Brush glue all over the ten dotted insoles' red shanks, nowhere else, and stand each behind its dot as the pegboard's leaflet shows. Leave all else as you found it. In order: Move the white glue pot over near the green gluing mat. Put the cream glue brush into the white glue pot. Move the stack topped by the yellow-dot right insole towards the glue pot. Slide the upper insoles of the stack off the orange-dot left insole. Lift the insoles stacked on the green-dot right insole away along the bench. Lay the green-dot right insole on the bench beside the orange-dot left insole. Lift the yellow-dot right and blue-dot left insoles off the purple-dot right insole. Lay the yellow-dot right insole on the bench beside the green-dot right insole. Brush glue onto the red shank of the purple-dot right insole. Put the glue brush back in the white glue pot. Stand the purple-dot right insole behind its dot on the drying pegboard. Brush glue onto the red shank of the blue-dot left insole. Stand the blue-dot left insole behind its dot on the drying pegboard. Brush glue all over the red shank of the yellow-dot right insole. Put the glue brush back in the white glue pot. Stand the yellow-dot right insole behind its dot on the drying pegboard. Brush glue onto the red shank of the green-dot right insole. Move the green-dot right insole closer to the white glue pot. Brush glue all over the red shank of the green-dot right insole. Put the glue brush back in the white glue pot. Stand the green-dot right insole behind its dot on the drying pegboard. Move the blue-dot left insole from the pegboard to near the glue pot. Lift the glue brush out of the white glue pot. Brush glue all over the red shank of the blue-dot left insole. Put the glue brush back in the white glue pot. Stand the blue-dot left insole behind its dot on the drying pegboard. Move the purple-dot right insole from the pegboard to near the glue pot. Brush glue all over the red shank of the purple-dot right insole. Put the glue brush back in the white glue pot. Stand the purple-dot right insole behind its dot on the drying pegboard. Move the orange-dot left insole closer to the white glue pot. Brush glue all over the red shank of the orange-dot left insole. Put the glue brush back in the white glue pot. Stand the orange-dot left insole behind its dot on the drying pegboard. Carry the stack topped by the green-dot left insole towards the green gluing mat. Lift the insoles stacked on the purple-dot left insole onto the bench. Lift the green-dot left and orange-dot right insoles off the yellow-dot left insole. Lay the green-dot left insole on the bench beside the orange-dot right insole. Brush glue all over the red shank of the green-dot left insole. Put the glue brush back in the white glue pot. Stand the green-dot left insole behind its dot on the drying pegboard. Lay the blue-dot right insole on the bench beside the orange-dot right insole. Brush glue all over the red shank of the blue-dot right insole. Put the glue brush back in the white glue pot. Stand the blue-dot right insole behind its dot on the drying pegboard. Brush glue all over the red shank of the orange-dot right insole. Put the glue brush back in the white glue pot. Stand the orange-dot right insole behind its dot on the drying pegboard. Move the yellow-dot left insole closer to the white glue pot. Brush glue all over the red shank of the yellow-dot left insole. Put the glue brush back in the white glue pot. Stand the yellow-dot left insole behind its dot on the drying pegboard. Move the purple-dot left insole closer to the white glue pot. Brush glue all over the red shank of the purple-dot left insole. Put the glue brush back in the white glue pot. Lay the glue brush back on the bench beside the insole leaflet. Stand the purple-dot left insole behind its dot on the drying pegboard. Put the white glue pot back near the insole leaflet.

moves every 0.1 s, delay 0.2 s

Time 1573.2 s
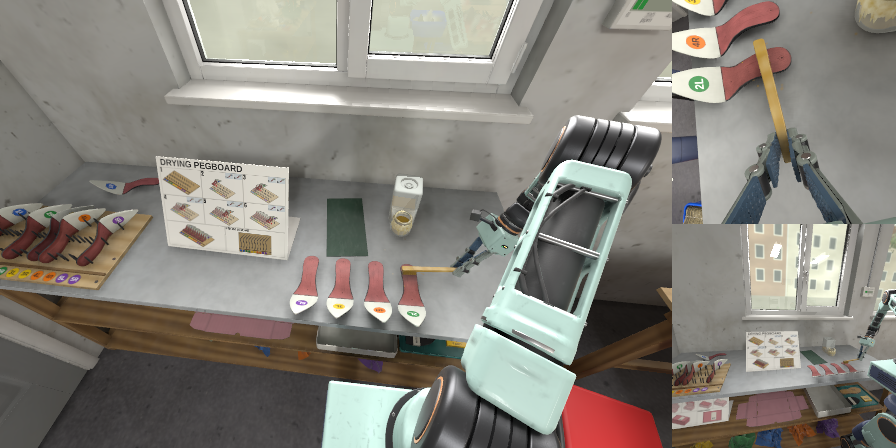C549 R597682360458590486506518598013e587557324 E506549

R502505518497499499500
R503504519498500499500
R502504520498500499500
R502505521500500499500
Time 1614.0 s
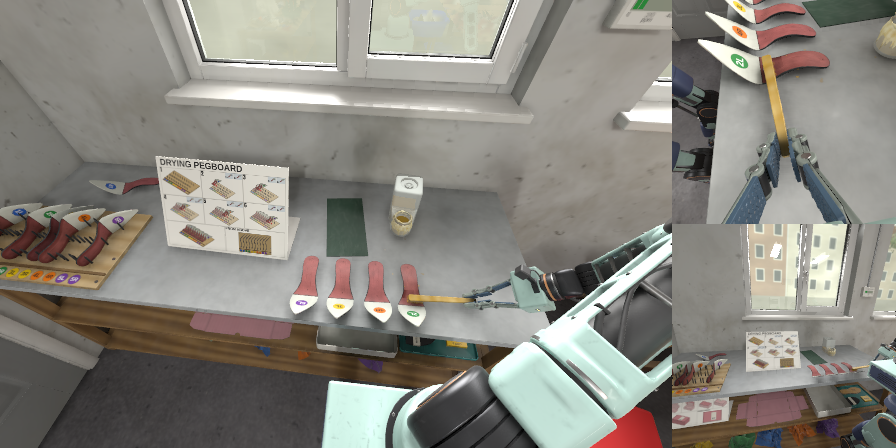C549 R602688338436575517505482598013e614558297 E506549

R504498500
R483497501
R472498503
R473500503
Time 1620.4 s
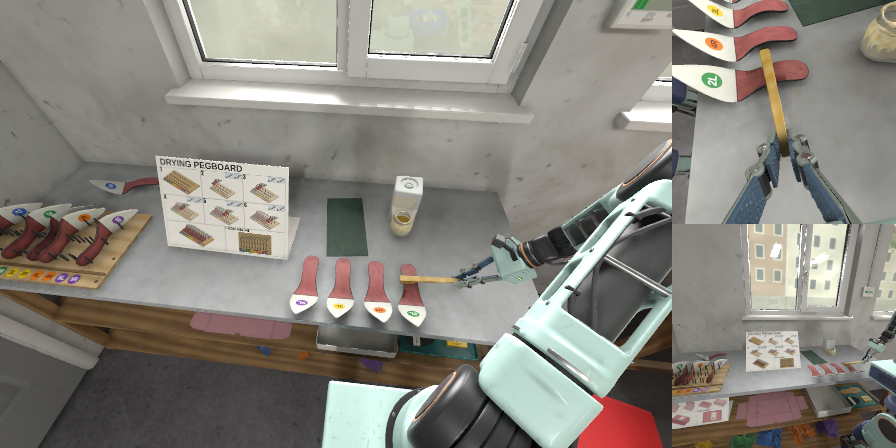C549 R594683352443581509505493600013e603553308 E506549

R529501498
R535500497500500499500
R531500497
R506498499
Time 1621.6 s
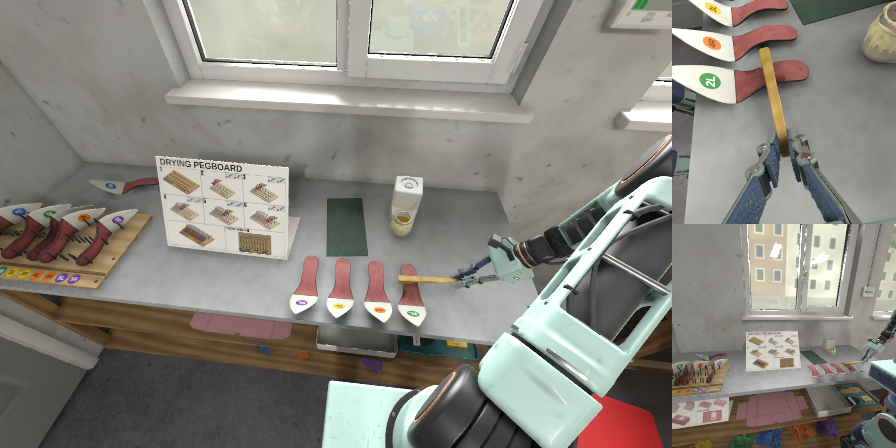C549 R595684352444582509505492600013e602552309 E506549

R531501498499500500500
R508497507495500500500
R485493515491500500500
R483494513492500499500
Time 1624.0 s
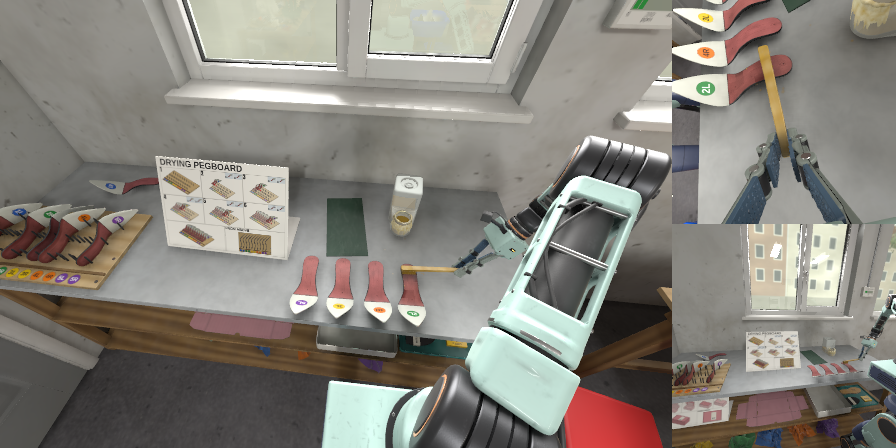C549 R598683360446584488506518598013e594563322 E506549

R502505518497499499500
R502504519498500499500
R503504519498500499500
R503505519500500499500
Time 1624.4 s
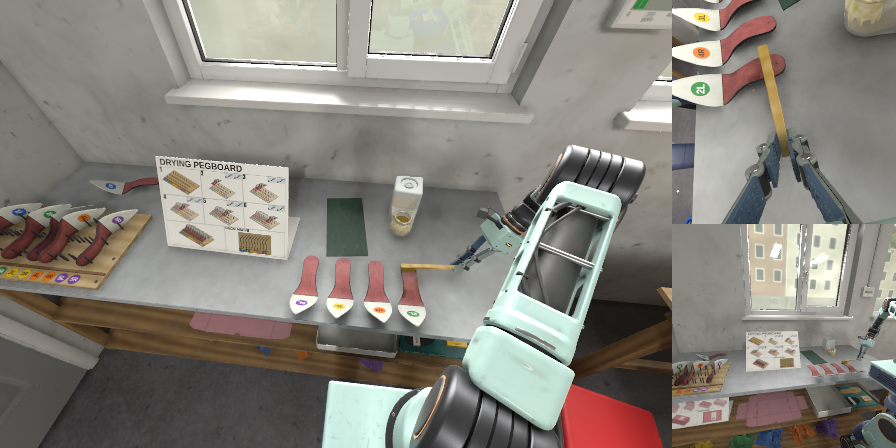C549 R598685366447583484505522597013e593568325 E506549

R502504517502500499500
R500497501503501500500
R497490482503501500500
R496489468503500500500
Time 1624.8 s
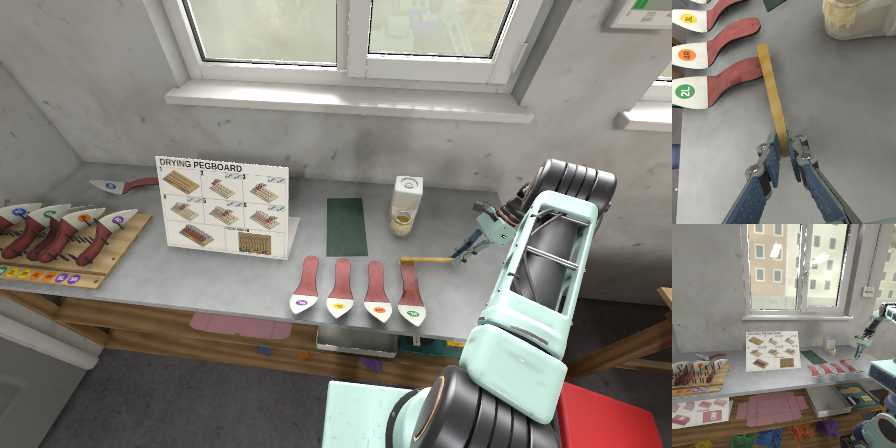C549 R599686373448584484505522597013e592576327 E506549

R496493465
R498499480
R500503500498499500500
R501505513497499499500
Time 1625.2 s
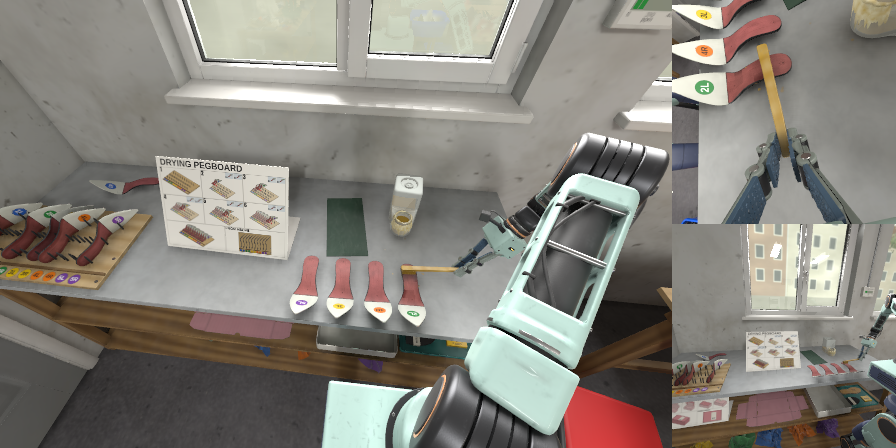C549 R598683360448584487506518598013e593562322 E506549

R502505518497500499500
R503504520498500499500
R502505519498500499500
R502505519500500499500
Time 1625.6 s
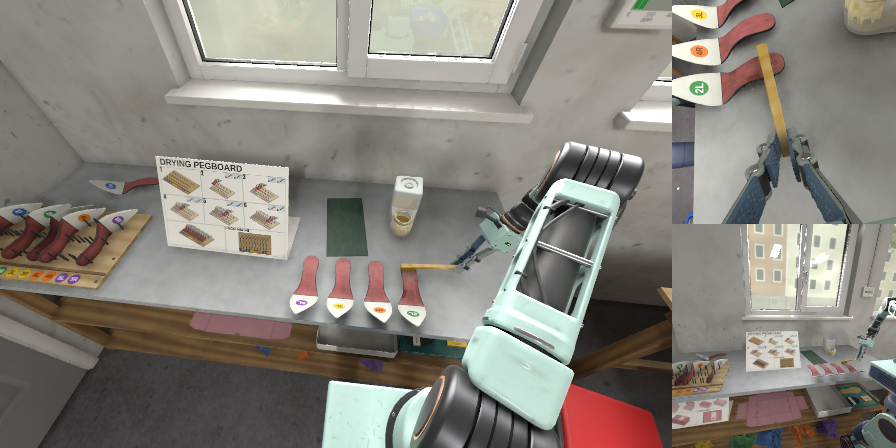C549 R598684366449584483505522597013e592567325 E506549

R503503516502500500500
R500497501503500500500
R497490482503501500500
R496489468
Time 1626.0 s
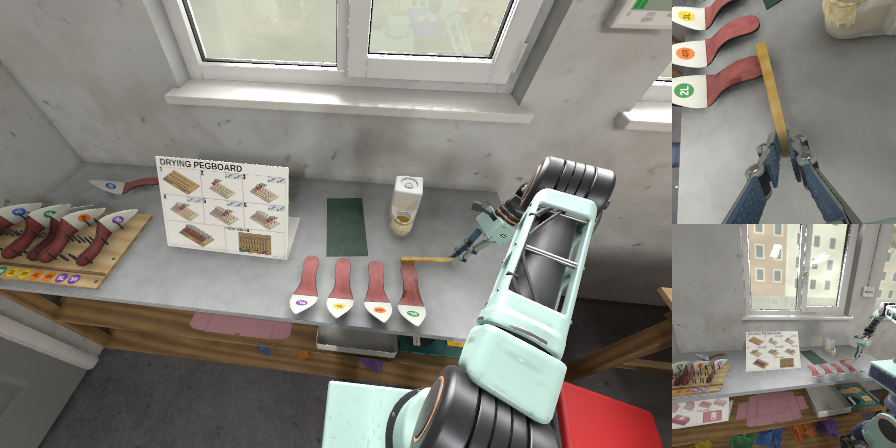C549 R599686373450585483505522597013e591575328 E506549

R496493464501500500500
R497500480
R500503500499499500500
R501505513497499499500
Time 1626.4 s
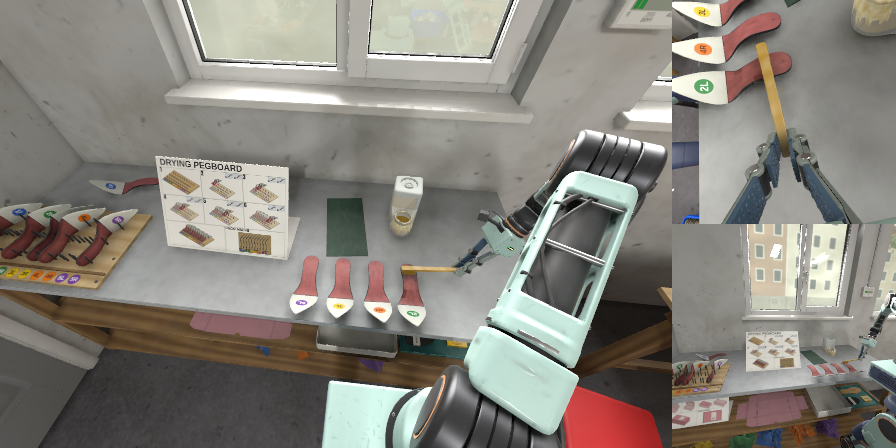C549 R598683360450586487506518598013e592561323 E506549

R502505519497500499500
R502505520497500499500
R503504520
R503505520
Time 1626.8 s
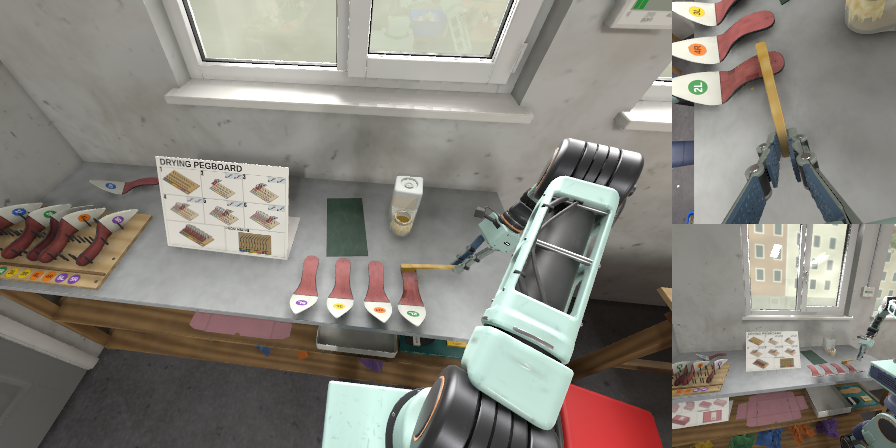C549 R598684366451585483505522597013e591566325 E506549

R503504516502500499500
R500496497503500499500
R497488478503500500500
R497489480
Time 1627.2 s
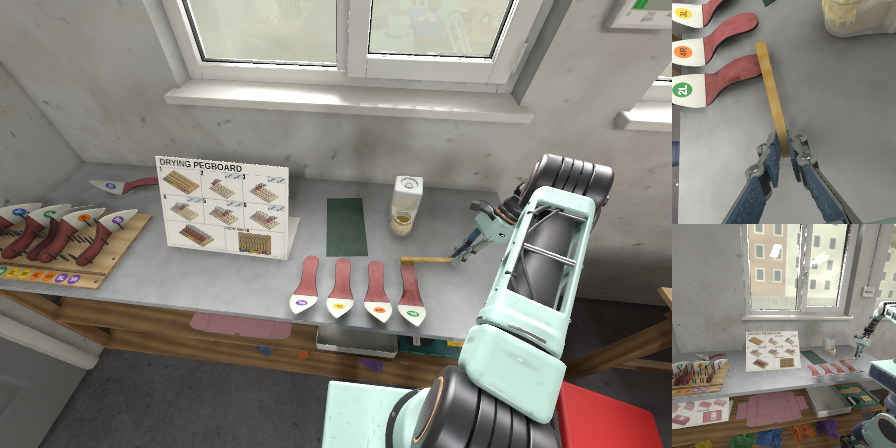C549 R599686373452586483505522597013e590574328 E506549

R499496493500500500500
hold
hold
hold
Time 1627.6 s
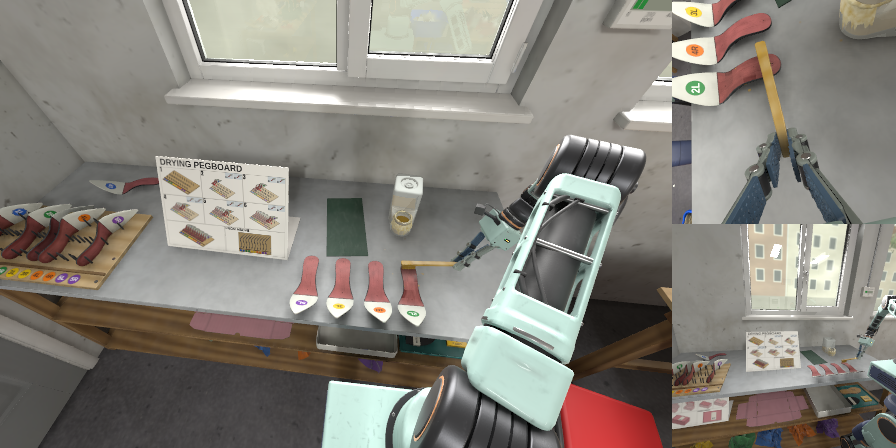C549 R598683367452586485505520598013e590564325 E506549

hold
hold
R498499488501500500500
R497499477
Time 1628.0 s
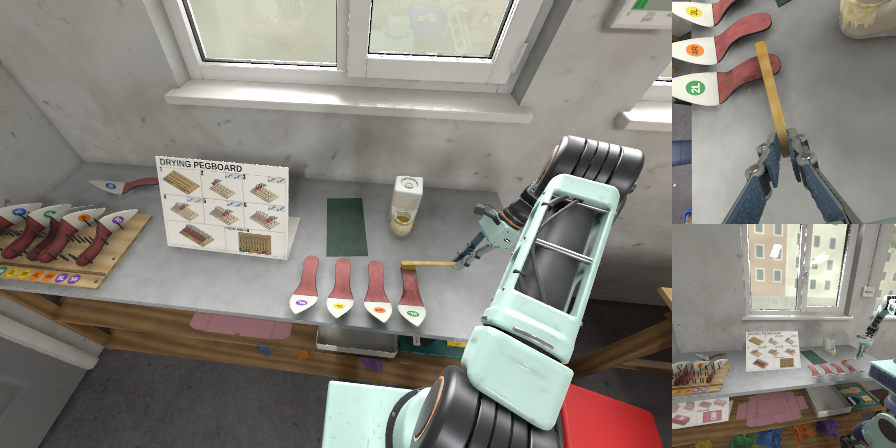C549 R598683367452586485505520598013e590565325 E506549

R498500484
R500503500499500500500
R501505512497499500500
R502505517497500499500
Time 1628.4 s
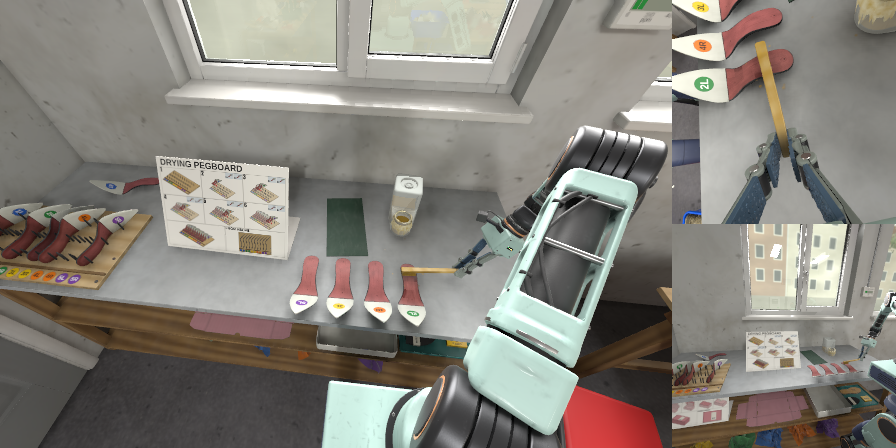C549 R598683361452587486506519598013e591560323 E506549

R502504519498500499500
R503504519498500499500
R503504519500500499500
R502504517502500499500
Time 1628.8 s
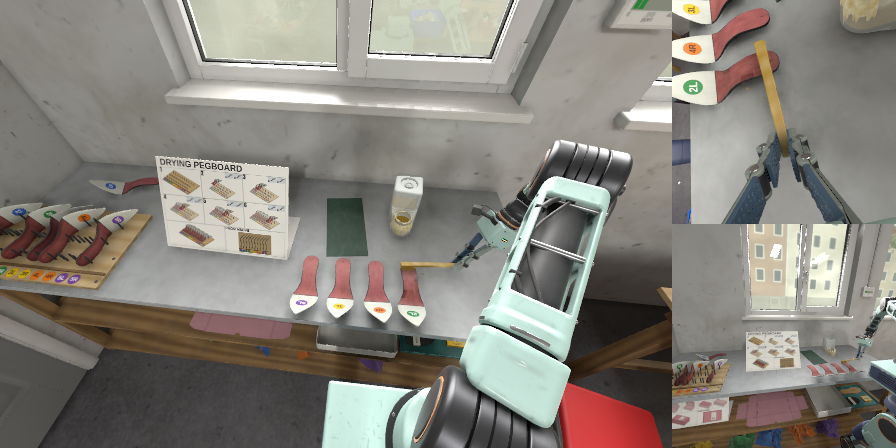C549 R598685368453586482505523597013e590567327 E506549

R500497501503500500500
R498490482503500500500
R496489467
R495493464501500500500
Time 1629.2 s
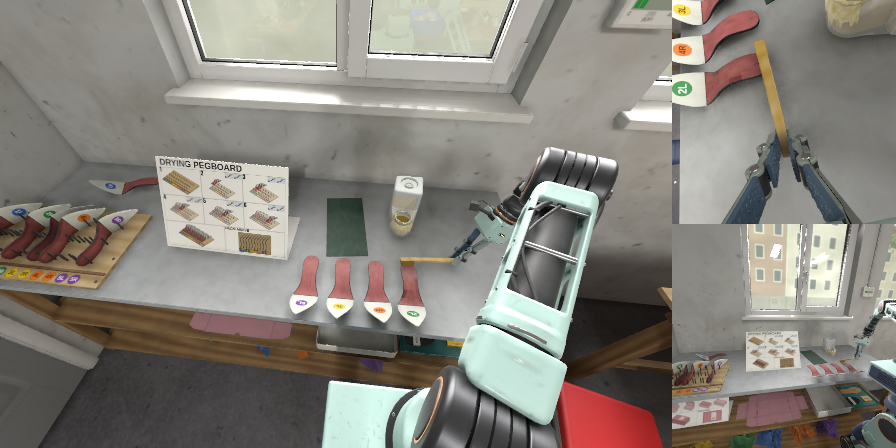C549 R599685371453587484505521598013e589571328 E506549

R498499481
R500503500498500500500
R501506513497499500500
R502505518497499499500
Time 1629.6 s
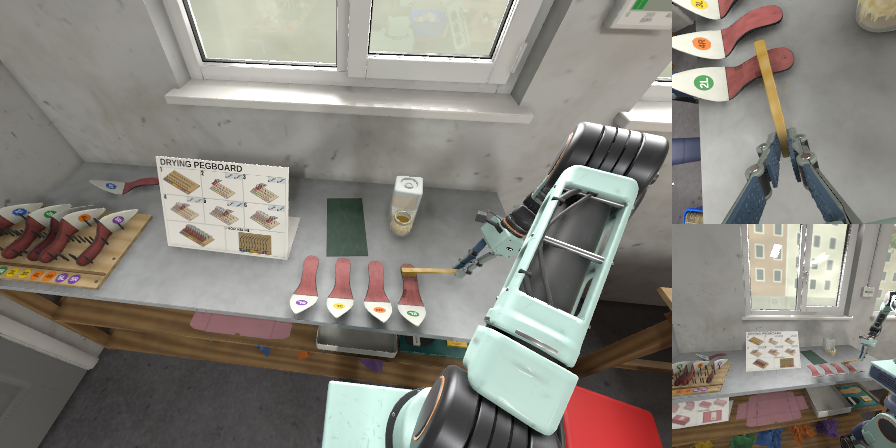C549 R598683361454588486506519598013e590558323 E506549

R503504520498500499500
R502504520499500499500
R503505519
R503504516502500499500
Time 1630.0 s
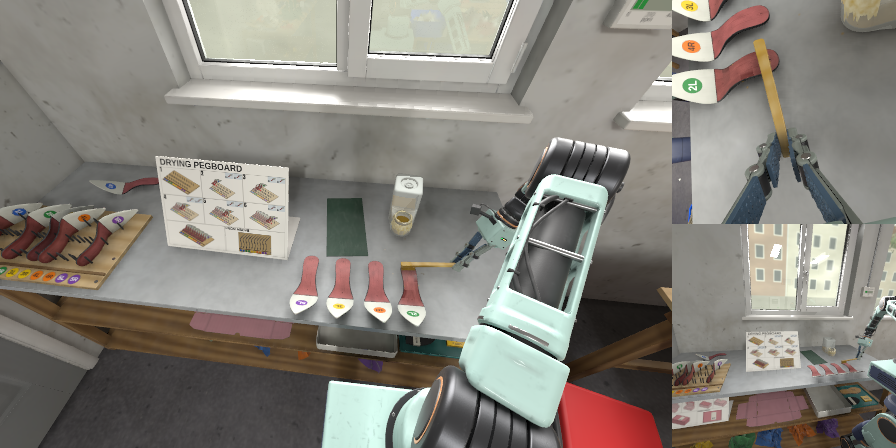C549 R598685368455587482505523597013e589566327 E506549

R500497500503501499500
R497489482503501500500
R496489468502500500500
R496494464501499500500
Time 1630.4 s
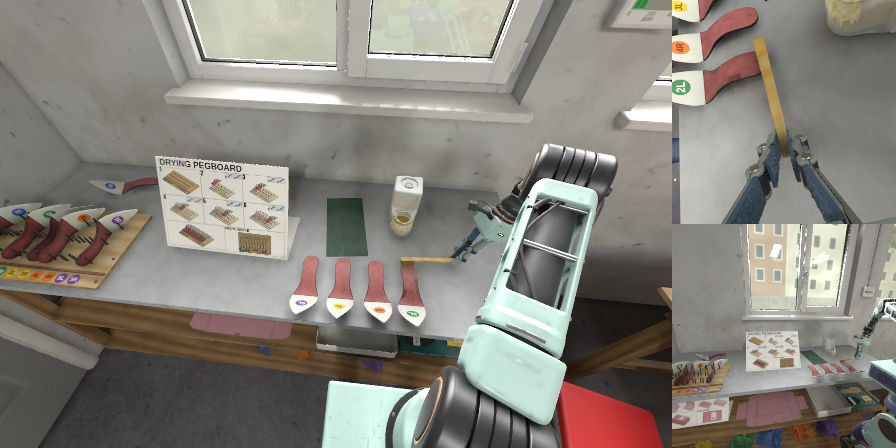C549 R599685371456588484505521598013e588570328 E506549

R497500480
R499503500498500500500
R501505513497500500500
R502505519497500499500
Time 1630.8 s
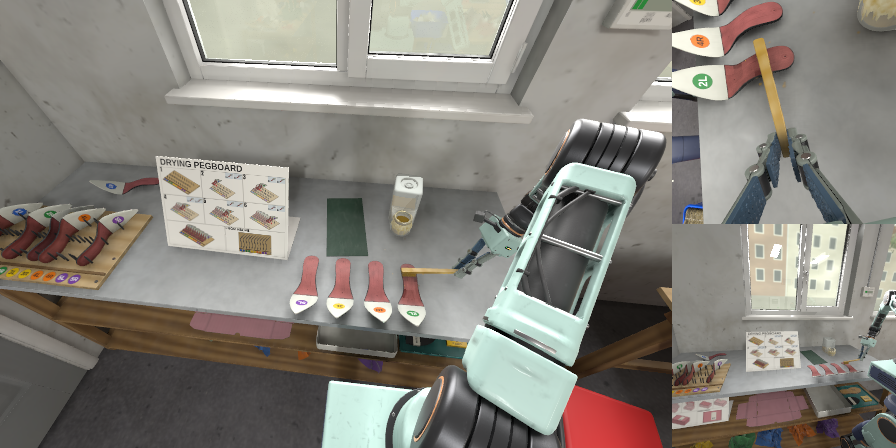C549 R598682360456589486505518598013e589557323 E506549

R503504519498500499500
R503504519498500499500
R503505521500500499500
R502503517502500499500
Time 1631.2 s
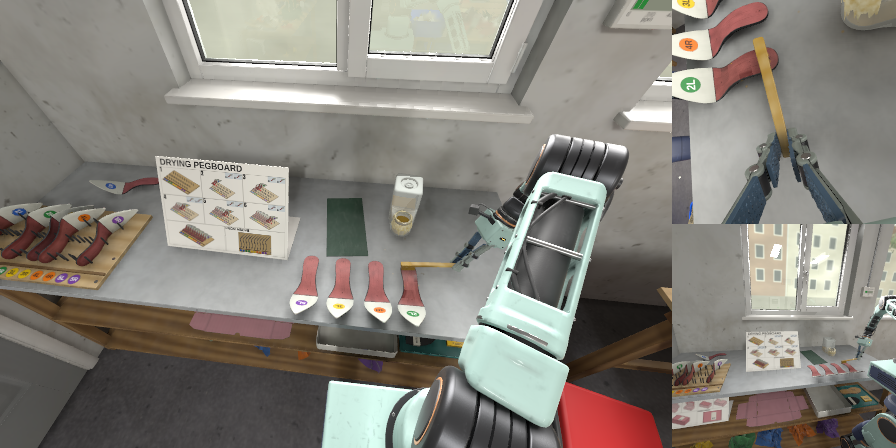C549 R599685368457588482505523597013e587565327 E506549

R501494491503500500500
R500485464505500500500
R501486455514500500500
R500494458522500499500
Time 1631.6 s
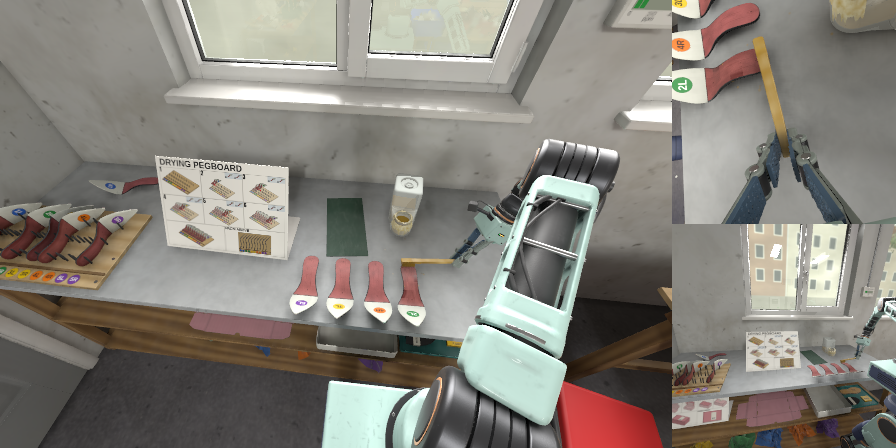C549 R599685370457589482505522597013e587568328 E506549

R500498463523500499500
R500498476515500499500
hold
hold
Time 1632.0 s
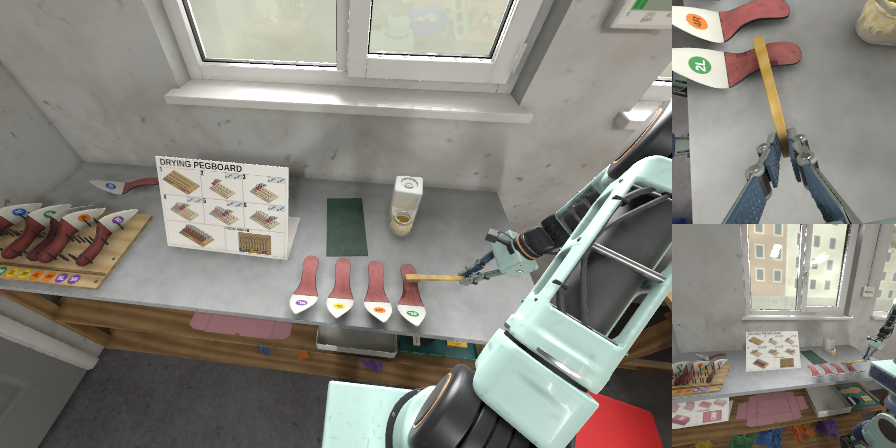C549 R600681353459591509506493600013e595545310 E506549

hold
R500500499
hold
hold
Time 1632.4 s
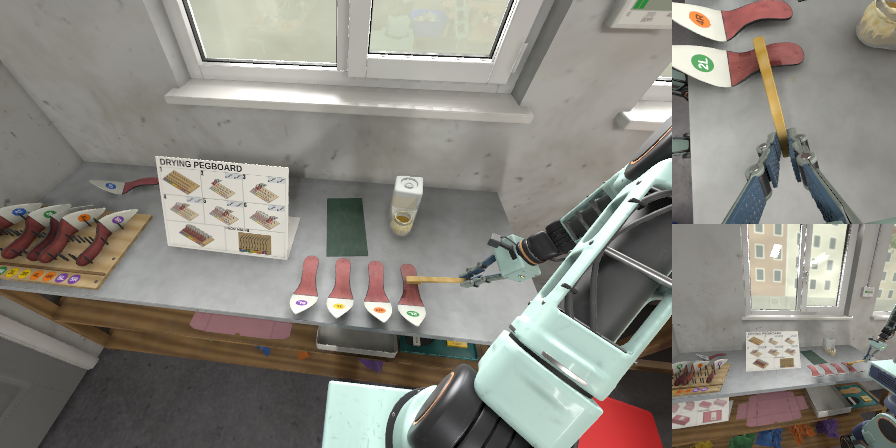C549 R600681351459590513506489599013e596543307 E506549

R500491501
R499481503
R494473513499499497500
R488468526498498493500
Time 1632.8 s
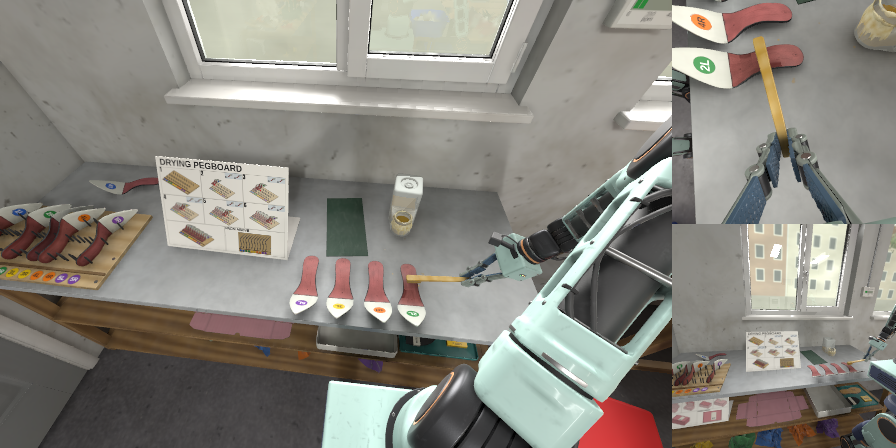C549 R600678351459590513506489599013e596542306 E506549

R484465534497498491500
R483465536497498491500
R484467535498498492500
R484466536498498492500
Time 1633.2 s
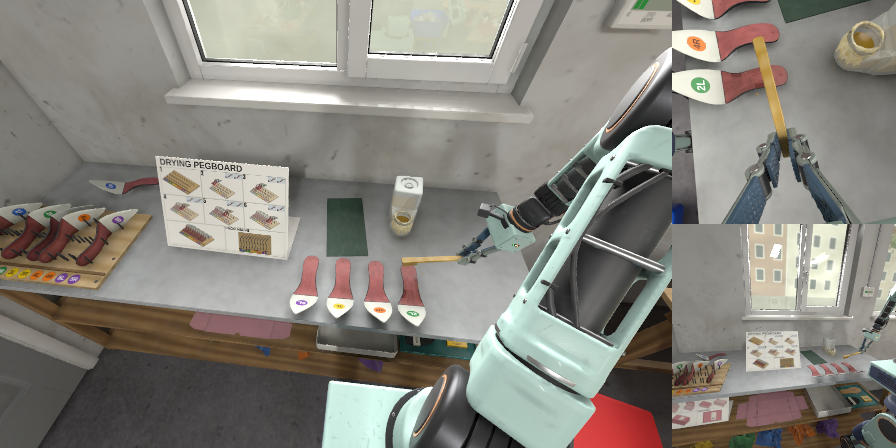C549 R595666360467594510503490599013e583534308 E506549

R484467535498498491500
R484467535498498491500
R483466536498498491500
R484466536497498491500
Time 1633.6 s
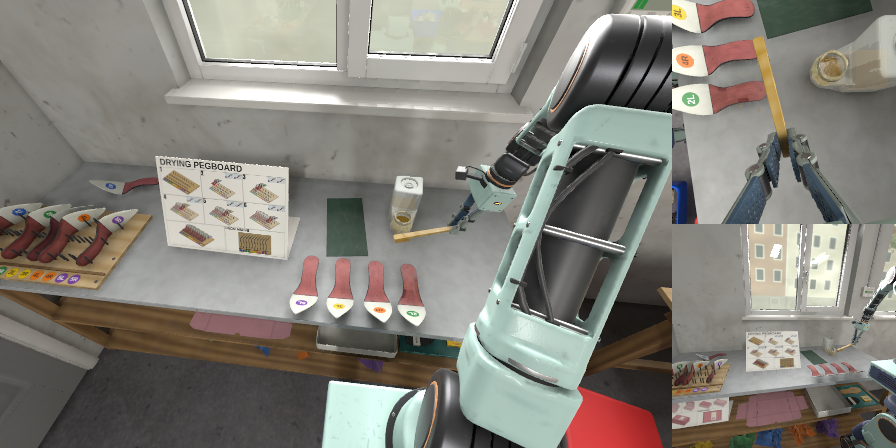C549 R588651376479598506499494600013e568529311 E506549

R485467535497498491500
R485469533498498492500
R488476526499498494500
R492485517499499496500
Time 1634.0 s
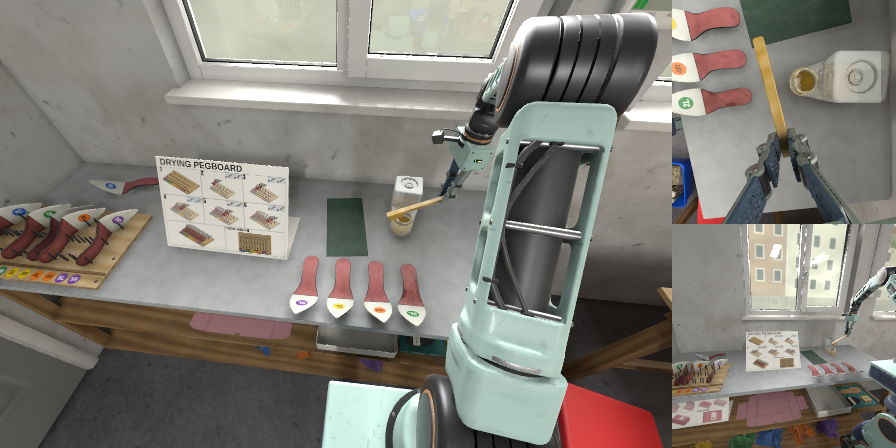C549 R580635393494600501494499600013e556530316 E506549

R497493508
hold
hold
hold
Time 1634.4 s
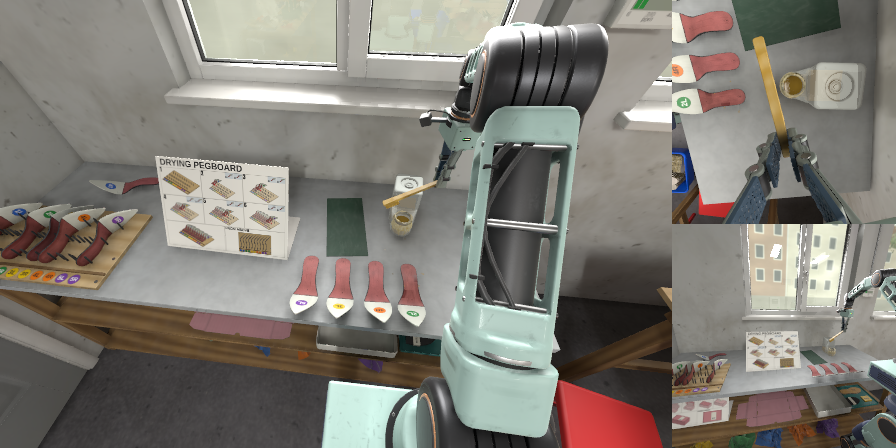C549 R577629399500600500493500600013e552532319 E506549

R499500503500500495500
R498500505501500489500
R496500506501500485500
R496499507501500482500
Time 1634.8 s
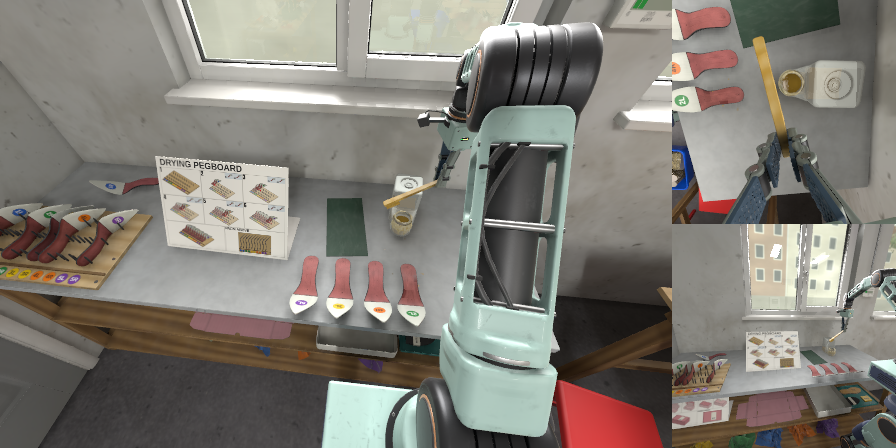C549 R576629400504600500493500600013e551532319 E506549

R496499508501500481500
R495499508501500481500
R496499507501500481500
R496500507501500481500e471511506
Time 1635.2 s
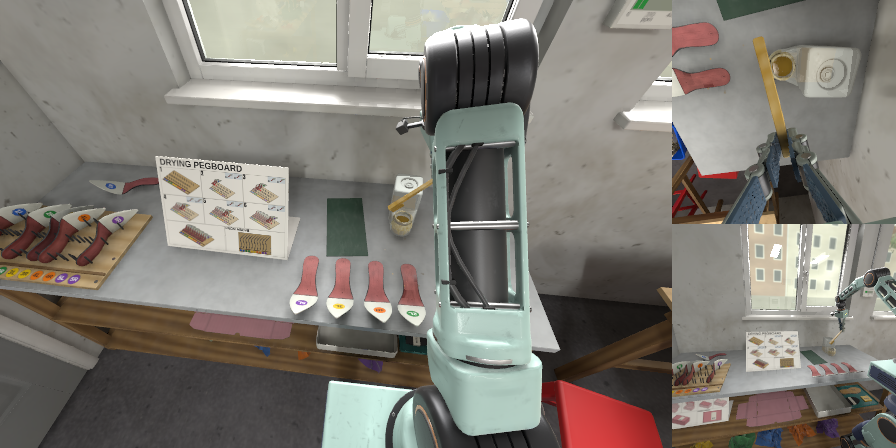C549 R575628403531595502493500600013e539533320 E506549

R495500508501501481500
R495500508501501481500
R495501507501500482500
R495503507501500484500
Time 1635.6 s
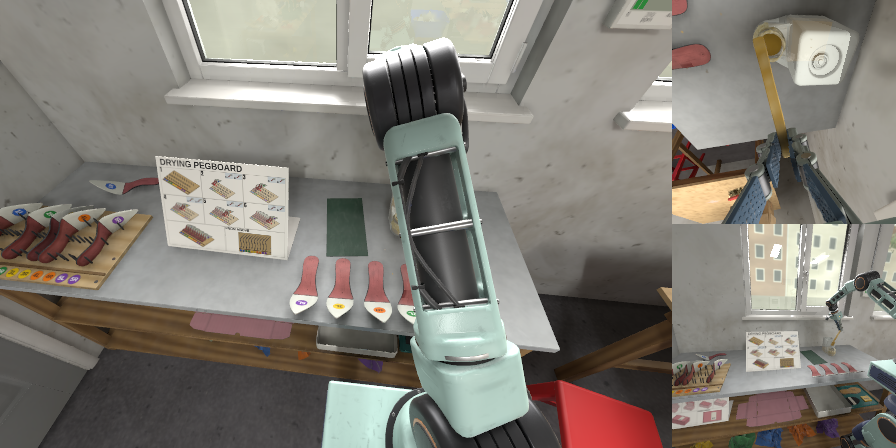C549 R573628406556583503494500600013e525538322 E506549

R495513504501500490500
R496522501
R498525500500499501500
R499525500500499504500
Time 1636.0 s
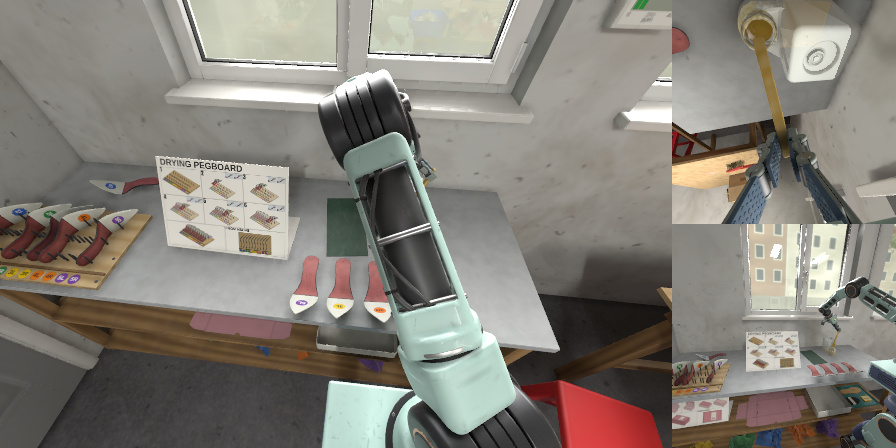C549 R571632409571570505494500600013e514546325 E506549

R502524500500500506500
R503522501500500507500
R504520500499500508500
R505517500499500508500
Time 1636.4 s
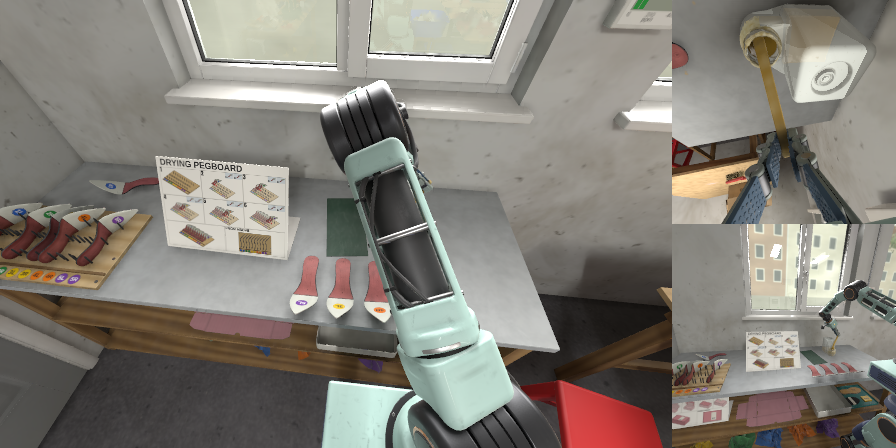C549 R571643409567574505494499600013e514550327 E506549

R508513500500500508500
R509511501500500509500
R509509500500499509500
R509508501500499508500
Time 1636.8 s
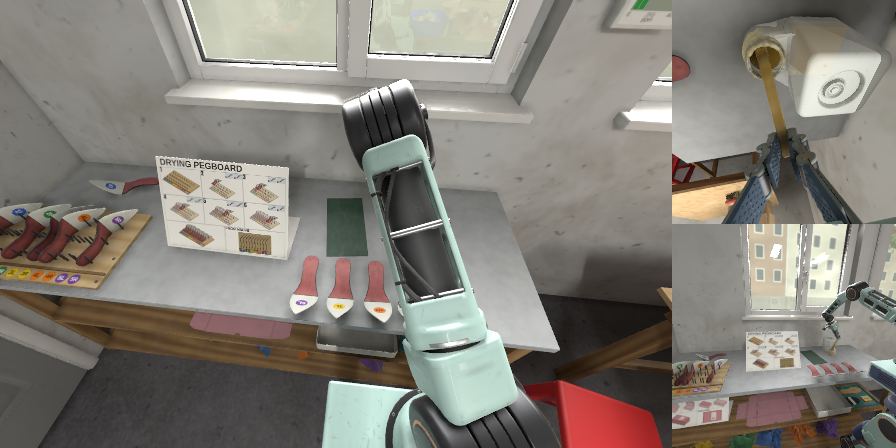C549 R574650409558582504494500600013e521550330 E506549

R508508500500500508500
R507507501500500506500
R504504500500500504500
R501501500500500501515
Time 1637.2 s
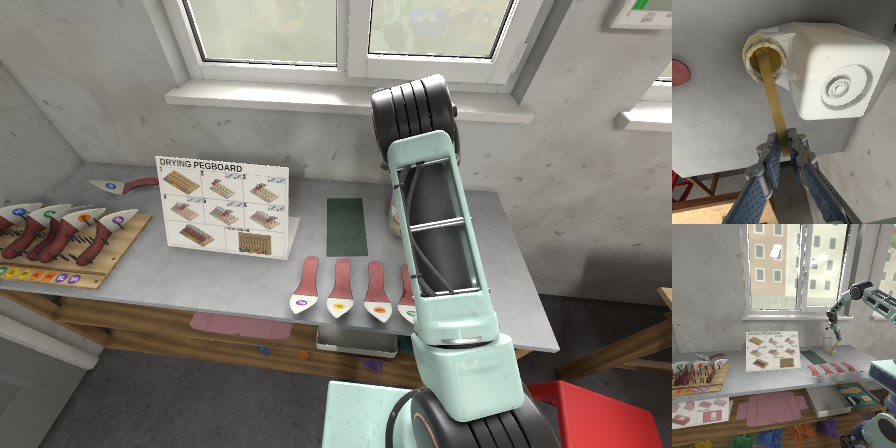C549 R577654409547588504493499600013e529549331 E506549

hold
hold
hold
hold
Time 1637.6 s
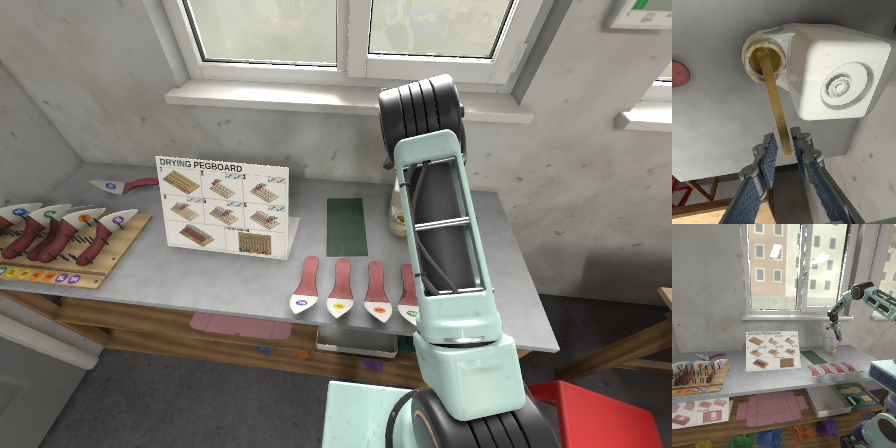C549 R578654409546589504493499600028e531549331 E506549

hold
hold
hold
R500499500
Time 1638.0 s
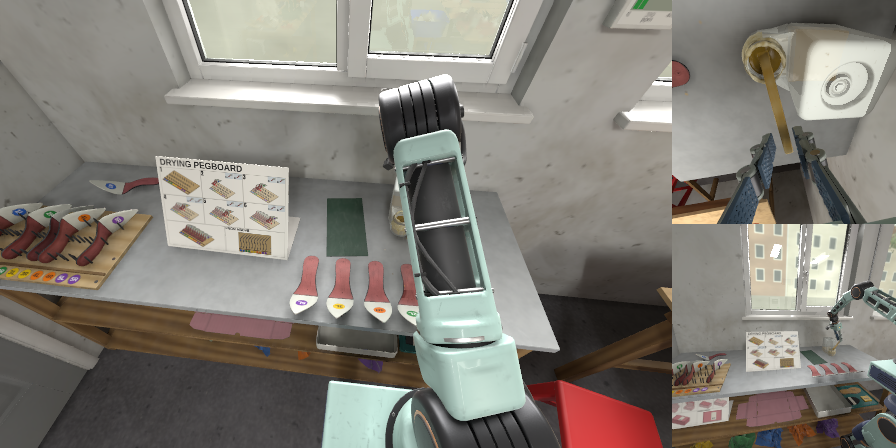C549 R578654409546589504493499600028e531549331 E506549

R497493499
R494487499499500501518
R494483500499500507500
R499482501499500514500
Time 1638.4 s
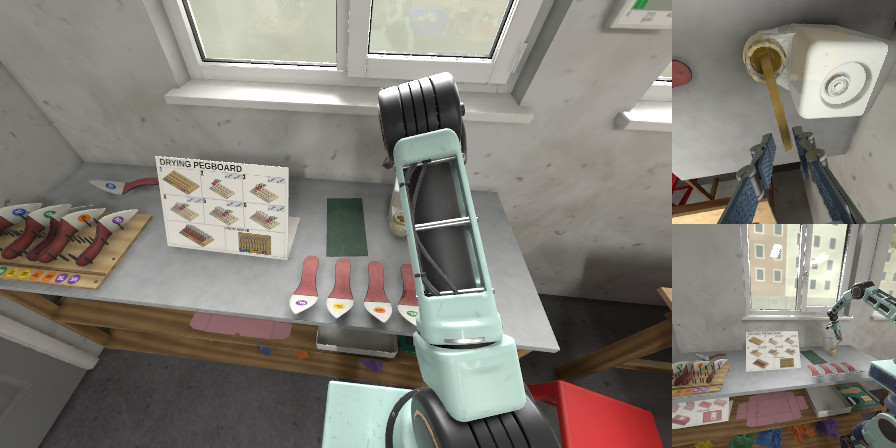C549 R577652409546589503493500600028e531548331 E506549

R509488500499500521500
R515495501499500527500
R518499501498500529500
R517499501498500528500
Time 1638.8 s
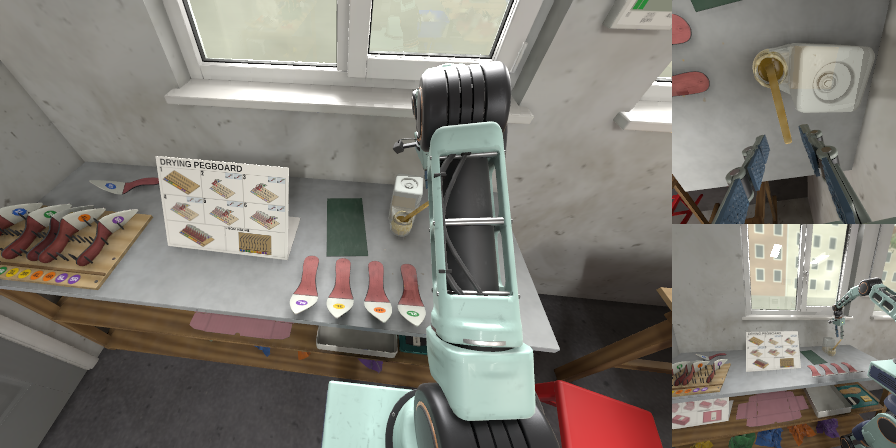C549 R578646409523597502493500600046e542544329 E506549

R512499501500500522500
R509499501500500514500
R504500500500500507500
hold
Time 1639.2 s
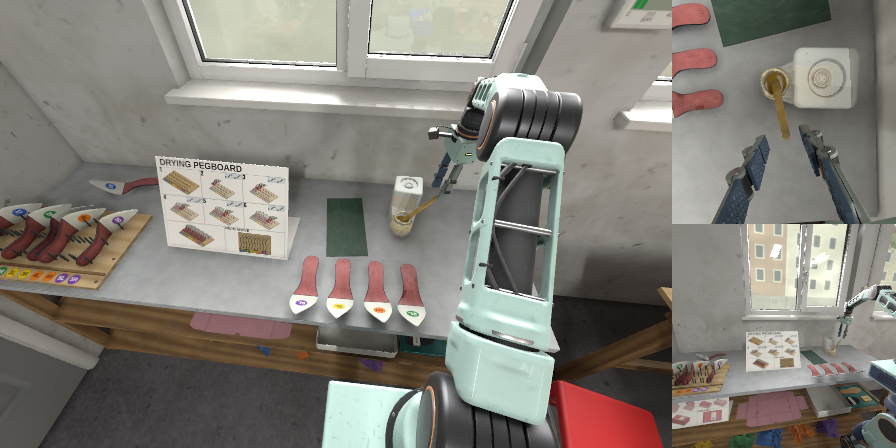C549 R584646410487599499493500600046e564551330 E506549

hold
hold
hold
hold
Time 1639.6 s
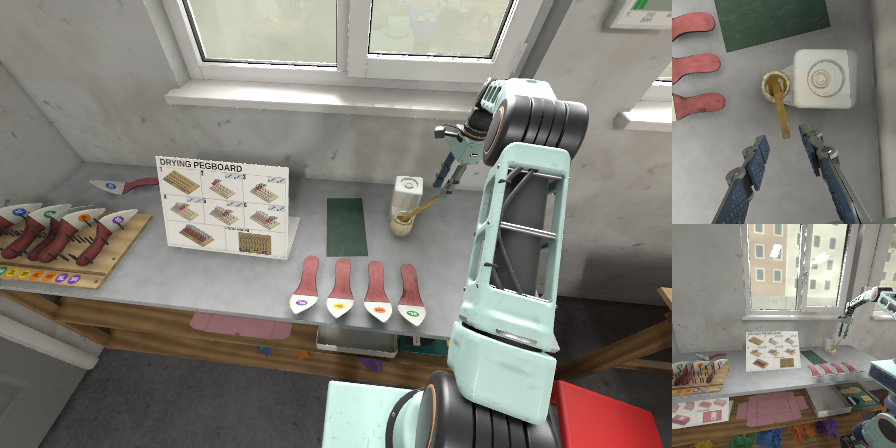C549 R584646410484599499493500600046e568553330 E506549

hold
hold
hold
R498504502499498500490
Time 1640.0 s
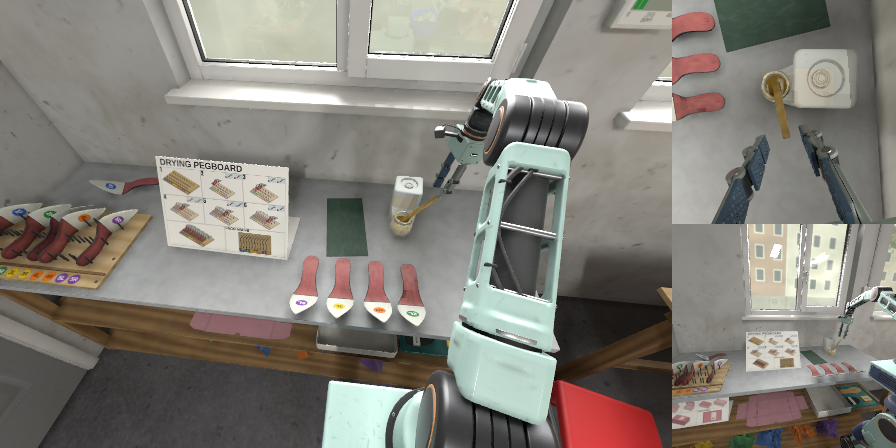C549 R585646410484599499493500600046e568553330 E506549

R496510503497497500500
R496515503
R497517501
R497517499
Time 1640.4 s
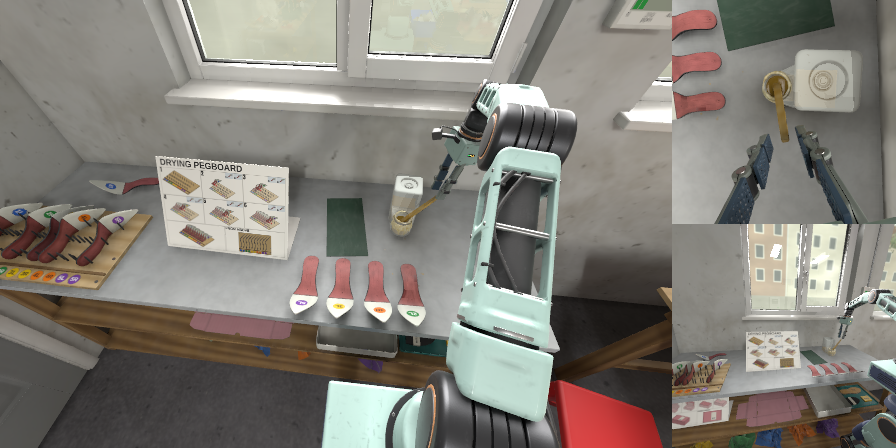C549 R583648411484599496491502600036e568556332 E506549

R497516500
R497514500
R498512500
R499507499
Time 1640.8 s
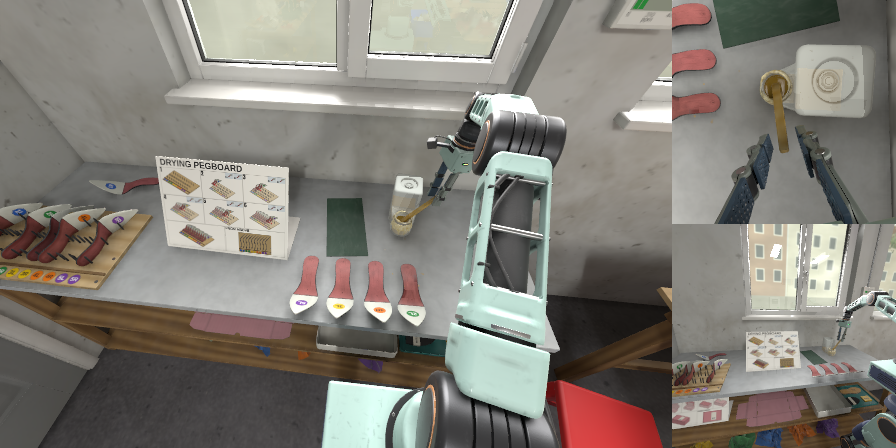C549 R582655411484599496491503600036e568559334 E506549

hold
hold
hold
R500500501500500499474
